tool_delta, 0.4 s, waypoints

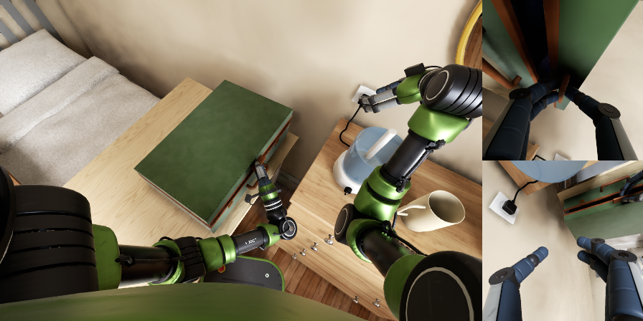R 349 456 431, -30 81 51, -80 7 -59, 42, tips 0 -30 145, 12 29 146, -12 29 146. L 63 768 382, -23 27 94, -29 -94 20, 2, tips 0 10 144, 12 -7 146, -12 -11 146. Base. Head 8 62. Camera 938, 0 88 47, 100 0 0

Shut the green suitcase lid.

R500500500500501500501t500500500i500500500m500500500 L501477506494500504499t500475486i500520490m500524487 B500500500
